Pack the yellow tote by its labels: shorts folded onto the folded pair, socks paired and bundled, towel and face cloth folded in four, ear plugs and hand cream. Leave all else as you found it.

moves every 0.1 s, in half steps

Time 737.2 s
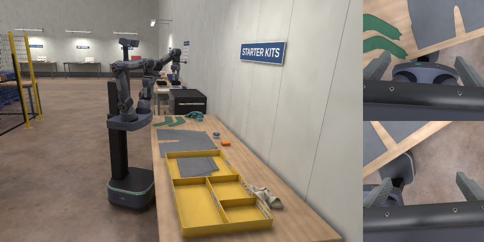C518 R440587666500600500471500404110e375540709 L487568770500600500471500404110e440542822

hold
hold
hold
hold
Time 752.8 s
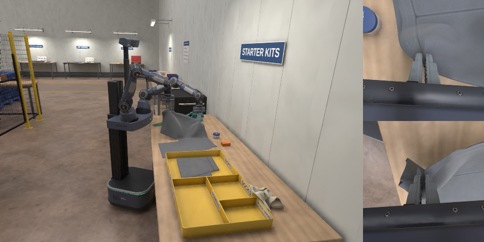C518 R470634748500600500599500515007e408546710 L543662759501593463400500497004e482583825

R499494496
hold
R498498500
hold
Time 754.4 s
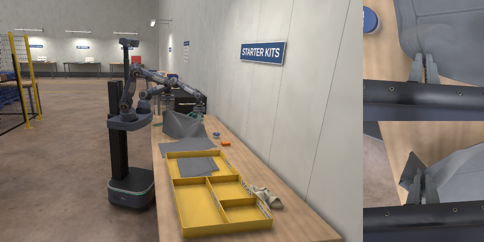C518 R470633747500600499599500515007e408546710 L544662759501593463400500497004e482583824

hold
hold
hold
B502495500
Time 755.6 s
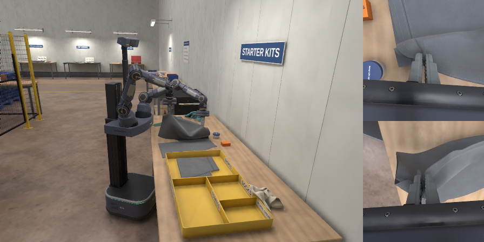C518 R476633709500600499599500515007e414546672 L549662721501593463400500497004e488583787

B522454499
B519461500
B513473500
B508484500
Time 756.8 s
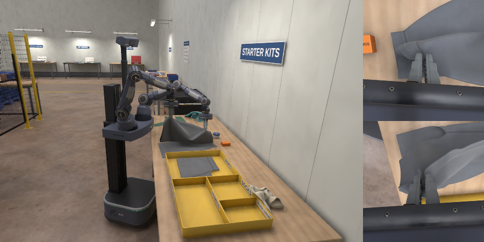C518 R480633689500600499599500515007e417546652 L553662701501593463400500497004e491583766

hold
hold
hold
hold
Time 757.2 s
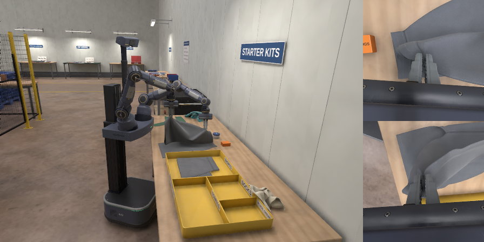C518 R480633689500600499599500515007e417546652 L553662701501593463400500497004e491583766

hold
hold
hold
hold
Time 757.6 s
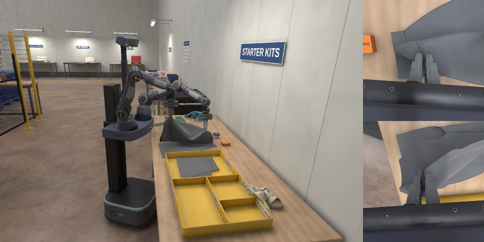C518 R480633689500600499599500515007e417546652 L553662701501593463400500497004e491583766

hold
hold
hold
hold
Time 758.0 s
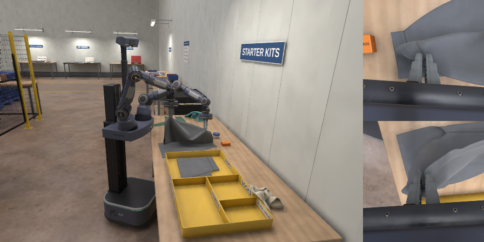C518 R480633689500600499599500515007e417546652 L553662701501593463400500497004e491583766

hold
hold
hold
hold
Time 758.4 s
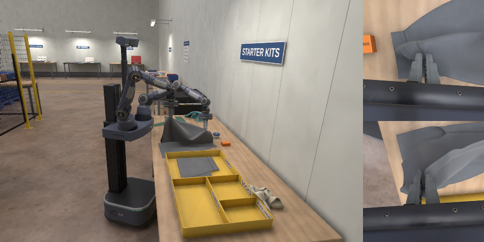C518 R480633689500600499599500515007e417546652 L553662701501593463400500497004e491583766

hold
hold
hold
hold
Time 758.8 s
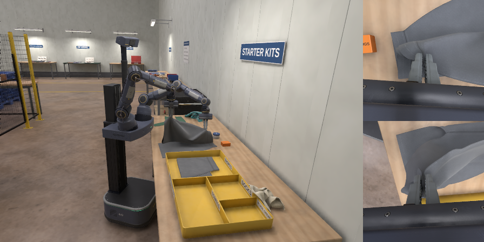C518 R480633689500600499599500515007e417546652 L553662701501593463400500497004e491583766

hold
hold
hold
hold
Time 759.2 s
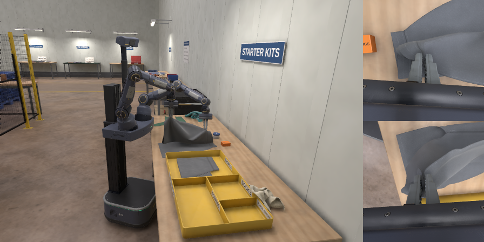C518 R480633689500600499599500515007e417546652 L553662701501593463400500497004e491583766

R496498503 L496498503 B501499500
R497498507 L497498505 B501497501
R495500509 L497498507 B502496501
R493500509 L495498509 B503495501
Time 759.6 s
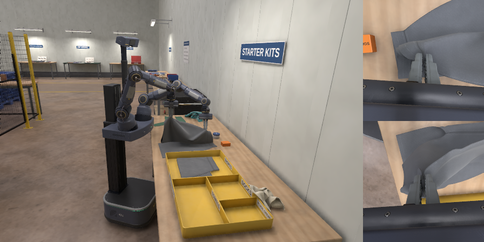C518 R480633689500600499599501515007e418546651 L553662701501593463400500497004e491582766

R494498511 L494498511 B503494501
R494498513500502500500 L494500513500502500500 B503493502
R492498515 L494498513 B504492502
R493498517 L494498515 B505490502
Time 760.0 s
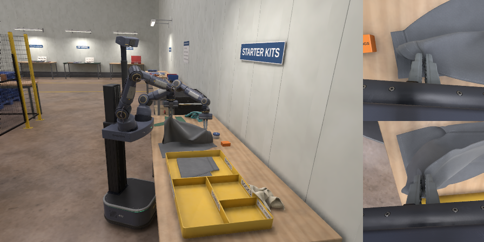C518 R479633689500600499599500515007e419545649 L553662701501593463400500497004e491581766

R493498519 L492498515 B505489502
R491498522 L491498518 B506489503
R491498522500502500500 L491498520500502500500 B506489503
R492498524 L493498521 B506488503
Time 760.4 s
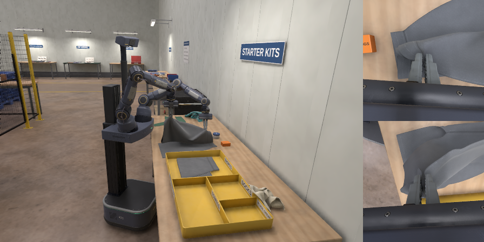C518 R479633689500600499599501515007e422545646 L553662701501593463400500497004e491579764

R490498526 L491498522 B507487503
R490500526 L491496522 B507486503
R492500526500502500500 L492498524500502500500 B507486504
R490498526 L489498522 B507486504
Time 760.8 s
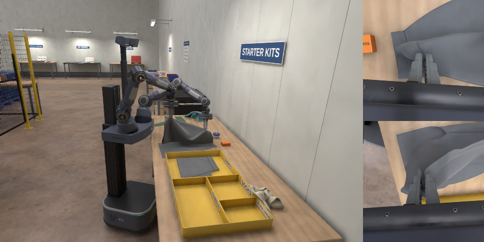C518 R480634689499600499599501515007e425545642 L553662701501593463400500497004e491577763

R488498528 L489498522 B507486503
R488498528 L490498526500502500500 B508485503
R490498524500502500500 L490498524 B508485504
R490498528 L492498524 B508485504
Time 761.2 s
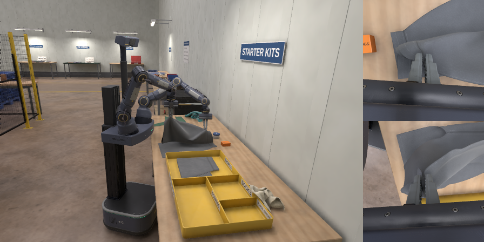C518 R479633689500600499599501515007e429545637 L552662701501593463400500497004e491576761

R490498526500502500500 L491498522 B507486503
R490498528 L492498524500502500500 B507486503
R490498526 L489498522 B507486504
R490500524502502500500 L491498522 B507486504
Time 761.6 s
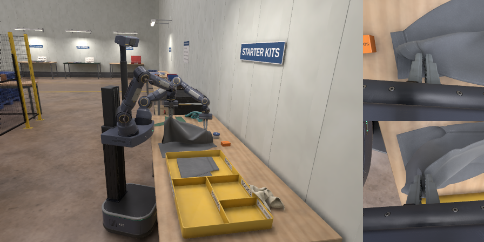C518 R479633689499600499599501515007e433545634 L552662701501593463400499497004e491574759

R491500522 L491498520 B507487503
R491498522 L491498520500502500500 B506488503
R491498522 L493498519 B506488503
R489498522 L493498519 B506489502
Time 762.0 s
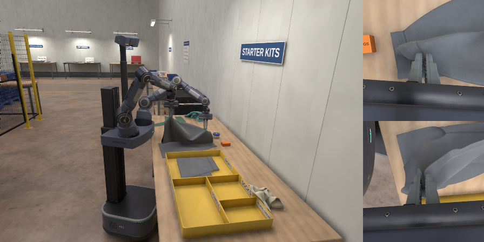C518 R480633689499600500599501515007e436545631 L552662701501593463400499497004e490573757

R491498518500502500500 L492498515 B505490502
R492498515 L494498515 B504491502
R494498515 L494496513 B504492502
R494498513 L494498511500502500500 B504492502
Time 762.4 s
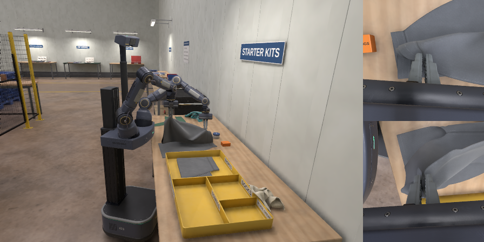C518 R479633689499600500599501515007e439545629 L553662701501593463400499496004e490572755

R496498511 L495500509 B503494502
R495498509 L495498507 B503495501
R495498507 B502496501
R496500503500502500500 L496498503
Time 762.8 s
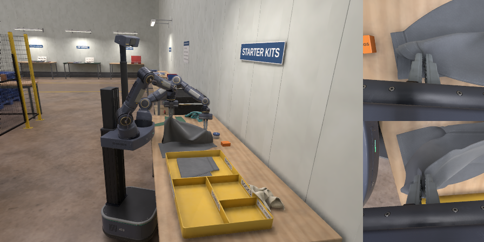C518 R480633689499600500599501516007e440546628 L553662701501593463400499497004e490572754

B501499500
hold
hold
hold
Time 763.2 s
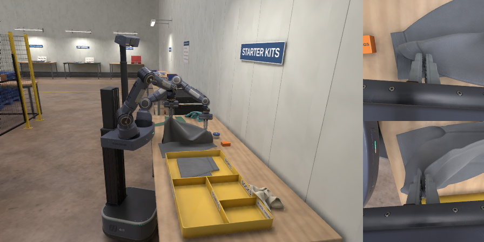C518 R480633689499600500599501515007e440546628 L553663701500593463400499497004e490572754

hold
hold
hold
hold
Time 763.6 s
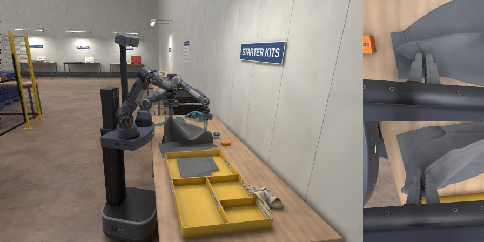C518 R480633689499600500599501515007e440546628 L553662701501593463400499497004e490572754

hold
hold
hold
hold
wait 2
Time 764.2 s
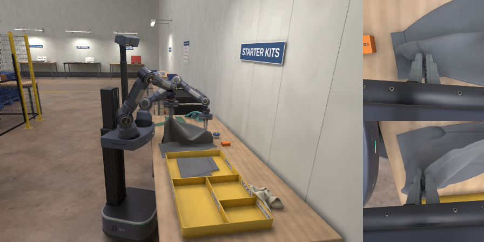C518 R480633689499600500599501515007e440546628 L553662701501593463400499497004e490572754

R498498500504500499500 L498498500502500500500
R496498503510500500500 L498498500506498501500
R496498503517500503500 L498498498510496500500
R497496505525500504500 L498498498516496501500
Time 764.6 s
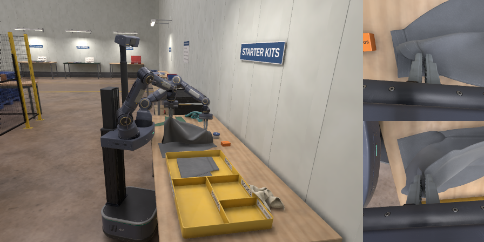C518 R480633690498600507599501515007e440546625 L553663701501594466400499495004e490571752

R495494505531500503500 L496496503518496501500
R493494507533500505500 L496496503521496503500
R495494509534500507500 L498496502521496503500
R497494507533500505500 L498496500521496503500
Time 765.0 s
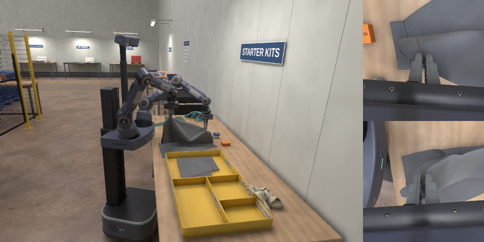C518 R479633691494595531599501515007e438547616 L553662701500598481400498492004e490570744

R495494507533500505500 L496496503520496501500
R493492507533500505500 L496496503520494501500
R495492507531500505500 L498496502521494503500
R495492507531500505500 L498496502521496503500
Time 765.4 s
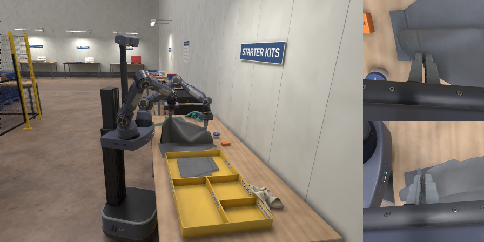C518 R479631693492585553599500515007e438550606 L553662702498600496401498488004e490569737

R495492507533500505500 L499496504520496501500
R495490507535500504500 L496496503520496501500
R495490507533500505500 L496494503521496503500
R497490507533500505500 L496496503521494503500
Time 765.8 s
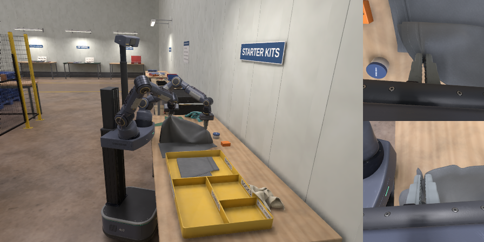C518 R478630694489568572599500515007e440557596 L552661703497599512401499485004e491570729

R497490505531500505500 L499496504518494501500
R497490505527500504500 L498496502516496501500
R495492505521500503500 L496496503512498502500
R496494503514500502500 L496496503508498501500
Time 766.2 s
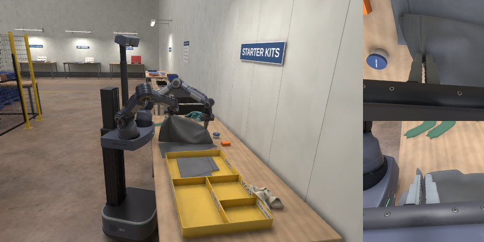C518 R478628695487552585599500515007e443567587 L552660703495597524402499482004e492572723

hold
hold
hold
hold
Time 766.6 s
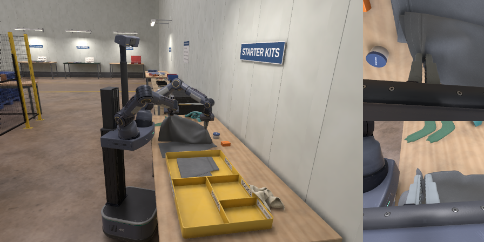C518 R478627695487549586599500515007e444568586 L552660703495597525402500481004e492572722

hold
R496500503
hold
R498500502
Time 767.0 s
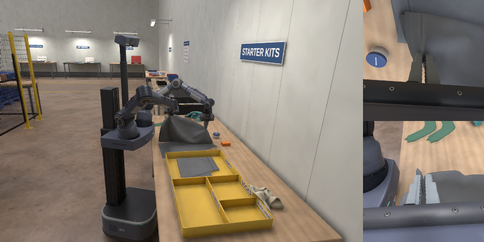C518 R478628696487550586599500515007e444568586 L552660703495597525402500481004e492572723

hold
hold
hold
hold
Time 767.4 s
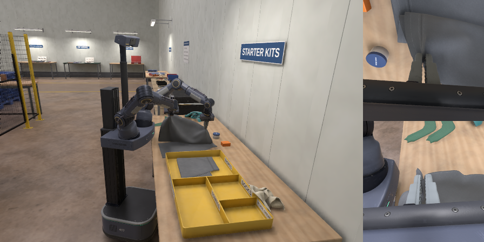C518 R478628696487550586599500515007e444568586 L552660703495597525402500481004e492572723

hold
hold
hold
hold
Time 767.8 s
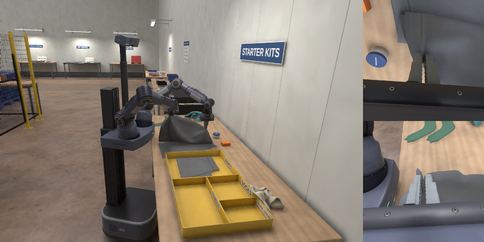C518 R478628696487550586599500515007e444568586 L552660703495597525402500481004e492572723

hold
hold
R498502500 L498500500
R496506501
R496512501 L500502498
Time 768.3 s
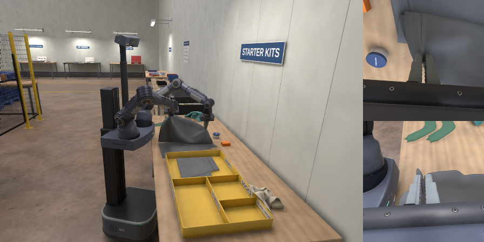C518 R478629696487550586599500515007e444569586 L552661703495597525402500481004e492573722

R498518498 L499504496
R497526496 L499508494500498500500
R497532494 L499510494
R497536492 L499510492500498500500
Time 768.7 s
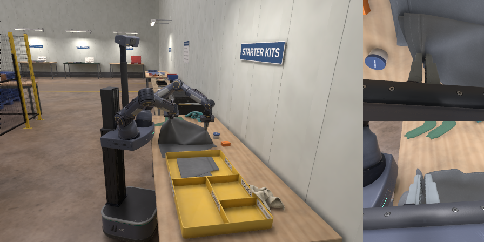C518 R478635695487549586599500515007e447572585 L553663702494597525402499480004e492574721

R498538490 L499512492500498500500
R498538488 L501512492500498500500
R500538486 L500514490
R500538486 L500514490500496500500
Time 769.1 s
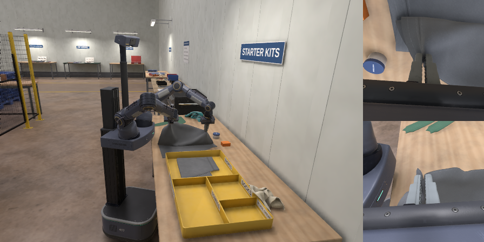C518 R478644692487549586599500515007e449578582 L553666700494597525402499479004e494577720

R501534484 L500514488
R502532477498498500500 L500516488500498498500
R504532473 L502516488500496498500
R505530467 L502518486
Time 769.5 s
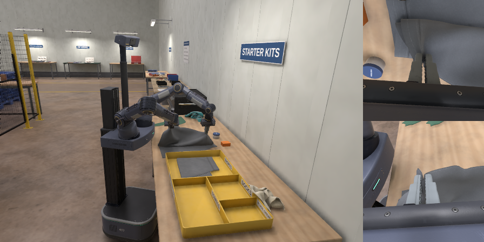C518 R479652686486550586599500516007e450583579 L554670697493597525403500476004e495580717

R506528463498500498500 L499518484500496500500
R507530458 L501518484
R509528456498498500500 L502520486500496500500
R509528454496498501500 L502520486
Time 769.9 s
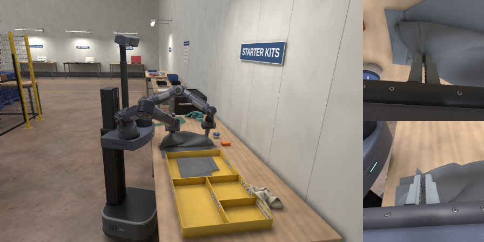C518 R481657678486551585599500516007e448587575 L554674693493597525404499474004e496584714

R509528454 L502520486500496500500
R507528458 L502516486
R508528460498500500500 L500518488500496500500
R508528460496498499500 L500518488
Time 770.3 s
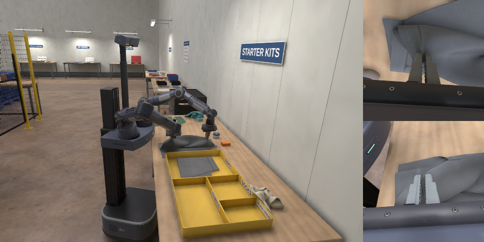C518 R483665667485552584599500517007e445590572 L555679689492596525404499471004e498589711

R508530462 L502518489500496498500
R506530465498498498500 L500516490
R506530465 L500516490500496500500
R506530465496498501500 L500516490
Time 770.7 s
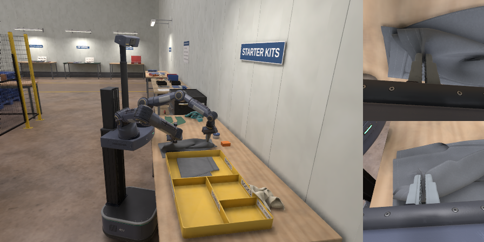C518 R485672658485554583598500518007e444594570 L556683687491596525405500468004e499594709

R508530464 L500518490500496500500
R509528466498498498500 L500516490
R507530466 L501516492498496500500
R507528468496500499500 L501514494
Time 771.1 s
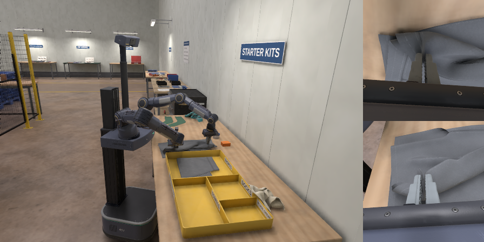C518 R487678651484555582598500520007e444598568 L556686684491597524406499466004e499599707

R508524472 L499514496500498500500
R504518477498498500500 L499510496
R503514483 L499508496500498498500
R502510489
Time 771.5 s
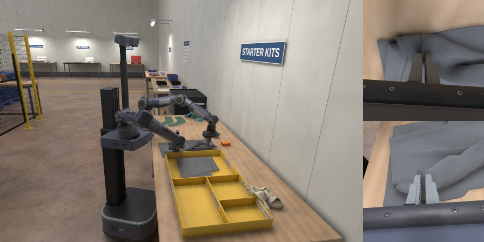C518 R488683645483556581598500520007e444601567 L557689683491597524406500465004e500602706

R499506494 L498502500500498500500
hold
hold
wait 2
R500498502
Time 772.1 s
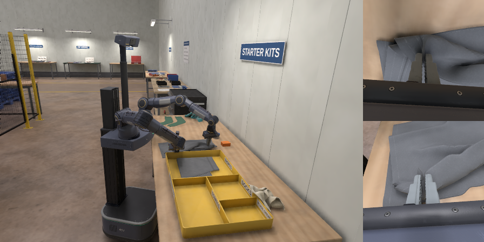C518 R488683645483556581598500520007e444602567 L557690683490597524407499464004e500602705

R501496504
hold
hold
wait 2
R497494505 L497494505
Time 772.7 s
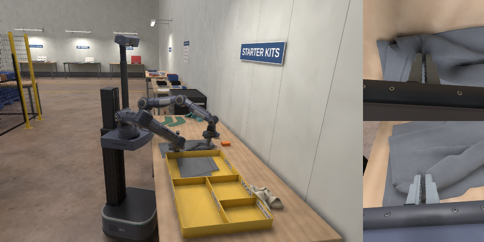C518 R489683645483556581598500520007e444601567 L557690683490597524407499464004e500602705

R497488509 L497490507502500500500
R494476515 L496482511504502501500
R494466523502500500500e501476508 L496476515507504503500
R493456532504500499500 L495470521509504503500
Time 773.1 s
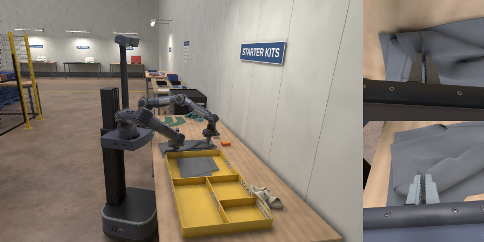C518 R488677649484556581598500520007e444598568 L556686685489595528406499466004e499601706

R490452536504502501500 L494466525509504503500
R490450538 L492464528509504503500
R490450540504502499500 L492466528511504502500
R490450540504502501500 L493468530511504502500
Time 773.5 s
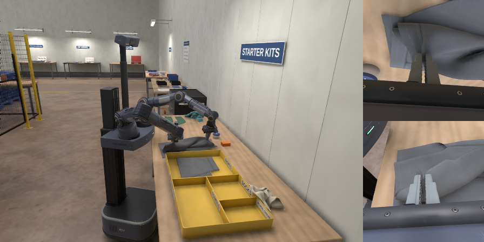C518 R486666657484553583598500518007e443591570 L555678691489593535405500469004e498596706

R490452540504502501500 L493468530511504502500
R489454542504500501500 L493470532509504503500
R489456542504500499500 L493470534509504505500
R490458540504502499500 L493474534511504504500
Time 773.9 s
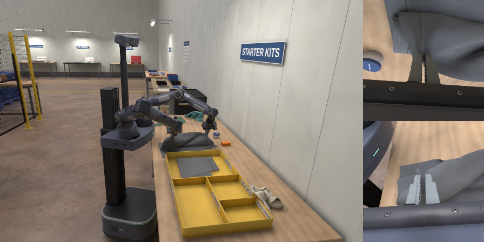C518 R484657666485551585598500518007e443586572 L554672698487590542404499472004e497591708

R491460542504502501500 L491476532511506502500
R489462544506502501500 L491476534512506502500
R489464542506500501500 L492478536515504504500
R489464544506500501500 L492478536517504505500
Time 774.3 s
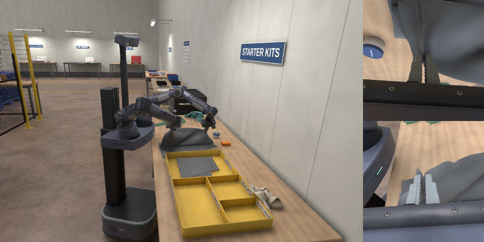C518 R482649674485548587599500517007e443583574 L553668704487586550403500476004e496587708

R489464544506502501500 L492478538519504503500
R489466546508502501500 L490480540519504503500
R489468546506500501500 L491480542517506503500
R489468546506500501500 L491480544517506503500
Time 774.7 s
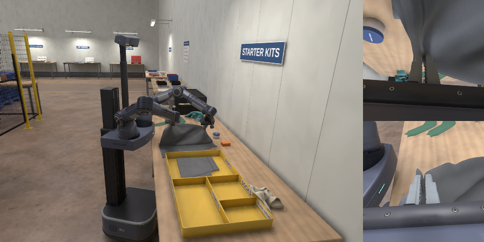C518 R480641685485543589599500516007e446582577 L551663714487577563402500480004e495585708

R487470547506502501500 L491482542517504503500
R487472547506502501500 L489484542517504503500
R489474544506500501500 L490486540517504503500
R490478540506500501500 L492486536515504504500
